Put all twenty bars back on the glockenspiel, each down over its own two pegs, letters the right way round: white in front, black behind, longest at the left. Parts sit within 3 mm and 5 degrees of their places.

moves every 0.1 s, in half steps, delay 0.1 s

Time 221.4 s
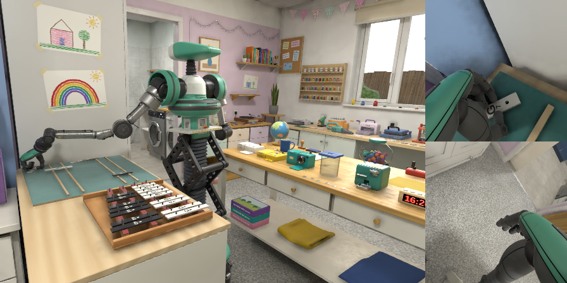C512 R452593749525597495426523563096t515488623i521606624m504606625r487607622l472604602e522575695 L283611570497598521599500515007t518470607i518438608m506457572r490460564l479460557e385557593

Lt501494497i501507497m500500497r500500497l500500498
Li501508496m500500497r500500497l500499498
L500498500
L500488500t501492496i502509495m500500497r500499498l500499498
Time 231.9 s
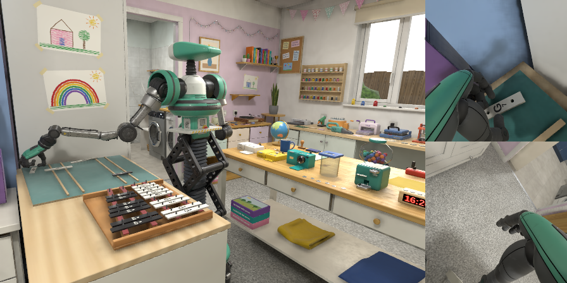C512 R452593749525597495426523563096t515488623i521606624m504606625r487607622l472604602e522575695 L285607566491598518590500544016t517475606i517431608m506457574r490460566l478461560e390562598

L496516501500500500500
L500508500
hold
hold
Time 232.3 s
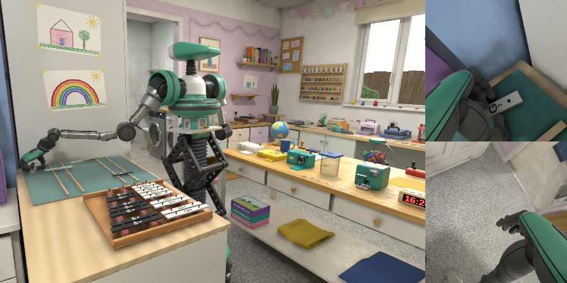C512 R452593749525597495426523563096t515488623i521606624m504606625r487607622l472604602e522575695 L284611566491598518590500544016t517475606i517431608m506457574r490460566l478461560e389561597

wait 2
L500500500
L500502500
L500502502
L500502502
hold
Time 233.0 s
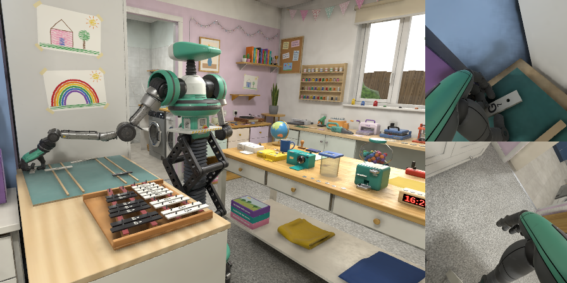C512 R452593749525597495426523563096t515488623i521606624m504606625r487607622l472604602e522575695 L284611567491598518590500544016t517475606i517431608m506457574r490460566l478461560e389561598

L500504500t500498500i500503500
Lt501495500i501505500
hold
Li501505500
Li500505500
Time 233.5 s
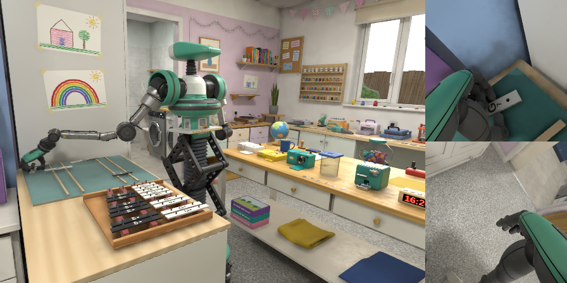C512 R452593749525597495426523563096t515488623i521606624m504606625r487607622l472604602e522575695 L284611567491598518590500544011t517472606i518435608m506457574r490460566l478461560e389561598

Lt500498500i500505500
Lt500497500i500502500
Lt500499500
Lt500497499i501504498m500500498r500500498l501500498
Lm500500497r500500497
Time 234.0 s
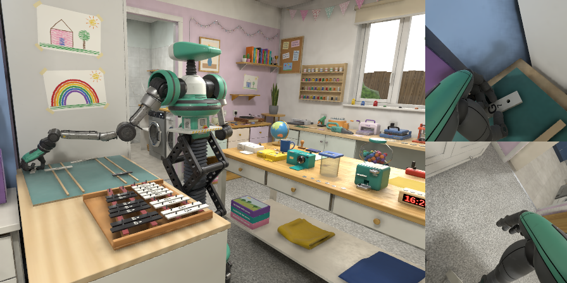C512 R452593749525597495426523563096t515488623i521606624m504606625r487607622l472604602e522575695 L284611567491598518590500544008t518471606i518439608m506457574r490460566l478461560e389561597

Lt500496499i501505498m500500497r500500497l500500497
Lt500496498i501506497m500500497r500500497
Li501507497m500500497l500500498
Lt500495498m500500497r500499498l501499498
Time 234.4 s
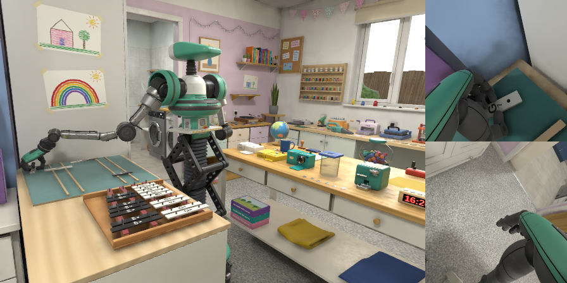C512 R452593749525597495426523563096t515488623i521606624m504606625r487607622l472604602e522575695 L284611566491598518590500544007t518470606i518438608m506457569r490460562l478461556e389561597

Lt500494497i501508496r500499498l501499498
L500500500i501509496m500499498r500499498l500499498
L500496500
L500492500t500493496i502510495m500499498r500499498l500499498
L500486502t500496498i501507497m500500497r500499497l500499498
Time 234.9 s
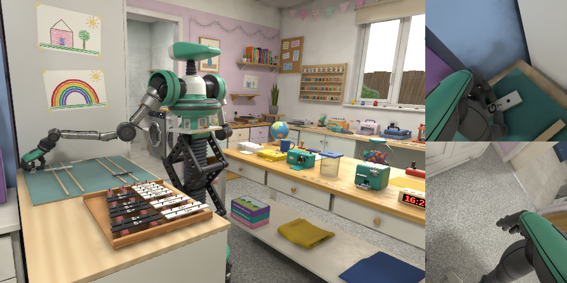C512 R452593749525597495426523563096t515488623i521606624m504606625r487607622l472604602e522575695 L284611567491598518590500544008t518470607i518438609m506456566r490459560l478459554e389561598

L502484502t500497498i501506497m500500497
L504482503r500499498
L502482500
L502484500
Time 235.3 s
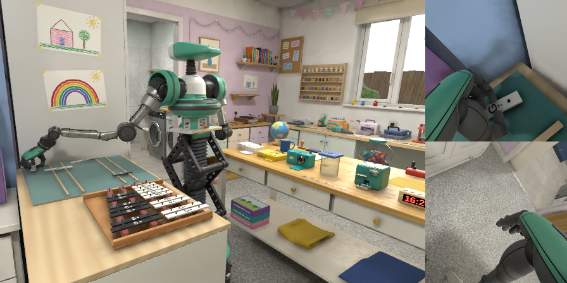C512 R452593749525597495426523563096t515488623i521606624m504606625r487607622l472604602e522575695 L284607567491598518590500544008t518470607i518438608m506456563r490458557l478458552e389561598

L500486500
L500492500
L500496500
hold
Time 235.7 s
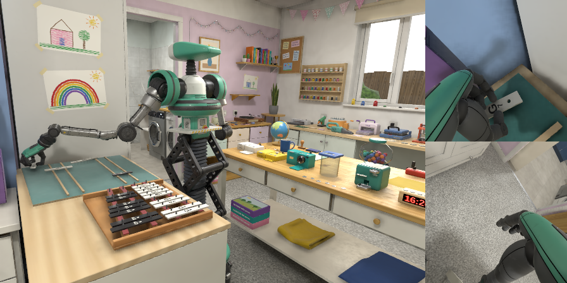C512 R452593749525597495426523563096t515488623i521606624m504606625r487607622l472604602e522575695 L284605567491598518590500544008t518470607i518438608m506456563r490458556l478458552e389561598

hold
L500486500
L504470499500502500500
L518450493500506500500
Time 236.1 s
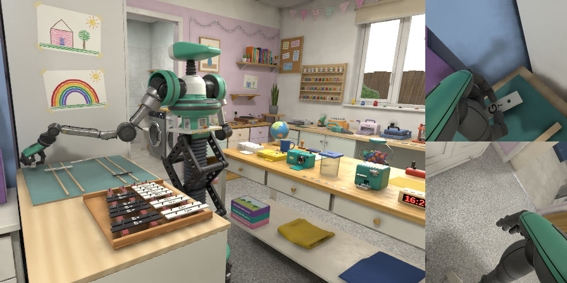C512 R452593749525597495426523563096t515488623i521606624m504606625r487607622l472604602e522575695 L284602567491598518590500544008t518470607i518438608m506456563r490458556l478458552e389561598

L539440487500510500500
L566448476500518500500t499496497
L588466467500524498500t499495497i501507497
L600484461500528498500t499494496i501508496m500499500l500500499
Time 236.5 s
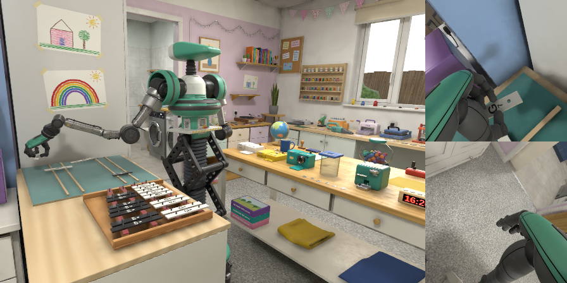C512 R452593749525597495426523563096t515488623i521606624m504606625r487607622l472604602e522575695 L297592562493598519594500533008t518470607i518438608m506456563r490458556l478458552e397565594

L602496459502530500500t500493496i502509495
L602502459502530500500t500492496i502510495
L602500461500528498500t500491495i502511494
L604500462500528498500
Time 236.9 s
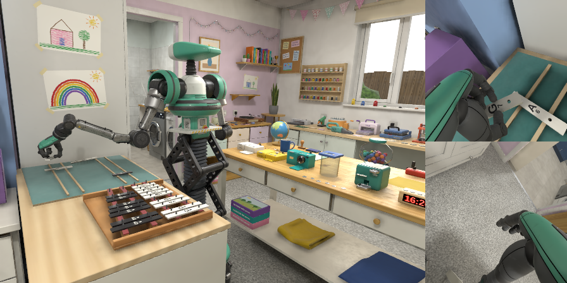C512 R452593749525597495426523563096t515488623i521606624m504606625r487607622l472604602e522575695 L316591554496598521599501515008t518470607i518438609m506455563r490458556l478458551e407568590

L604502460500530498500
L602502459500530498500
L602500459502530498500e545498478
L602500459502528498500
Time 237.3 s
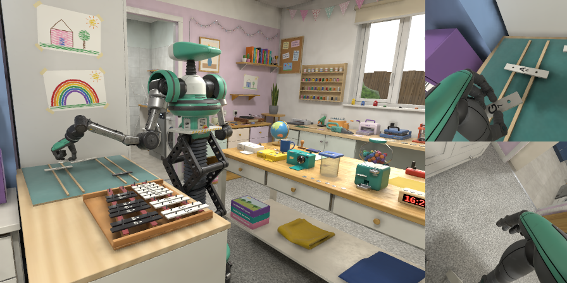C512 R452593749525597495426523563096t515488623i521606624m504606625r487607622l472604602e522575695 L341591545501598521600500492008t518470607i518438608m506455563r490458556l478458551e421569583

L602502461500528498500
L602502461500530498500e558484465
L602502461502530498500e577472450
L604502460502530498500e593458443
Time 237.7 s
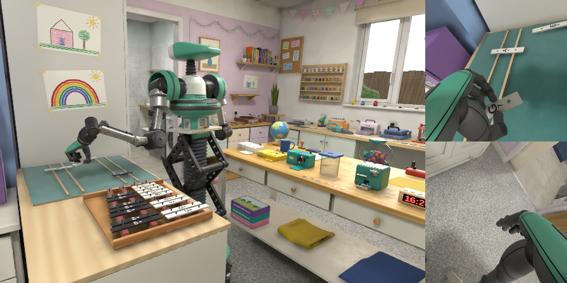C512 R452593749525597495426523563096t515488623i521606624m504606625r487607622l472604602e522575695 L363591537506598521596500471008t518470607i518438608m506455563r490458556l478458551e434566576

L602502459500528500500e593448445
L600500461500528500500e576448456
L599500463502528498500t500493496i502509496m500500499r499499499e562450464
L599500463502528498500t500494496e553450470
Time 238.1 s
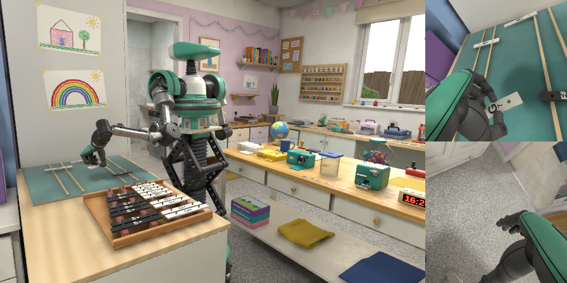C512 R452593749525597495426523563096t515488623i521606624m504606625r487607622l472604602e522575695 L385591528510598519588500452008t518470607i518438609m506455563r490457556l478458551e452555566

L600500461500528498500i502508496
L600500459500528500500t500497497i501506497
L600502459500528500500t500496497
L600502461500528498500t500495497i501508496
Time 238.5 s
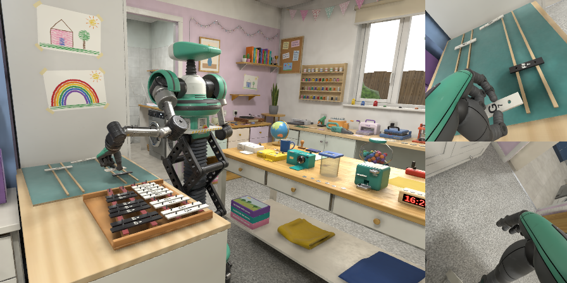C512 R452593749525597495426523563096t515488623i521606624m504606625r487607622l472604602e522575695 L407591519514598517576501435008t518469607i519438609m506455562r490457556l478458551e459547562

L597504462500528498500t500494497i501509496
L591510465500526498500t500493496i501510495
L578516469500522498500t500492495
L551520480500514498500i502511494
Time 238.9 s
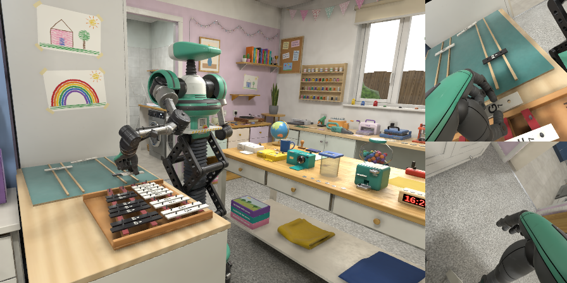C512 R452593749525597495426523563096t515488623i521606624m504606625r487607622l472604602e522575695 L427593512517597515563501422008t518470607i518438609m506455562r490457556l478458551e461540558

L526520491498508498500
L509512496t500493496i502510495
L502504498t499496497i501507496
Lt499497498i501506497m500500501
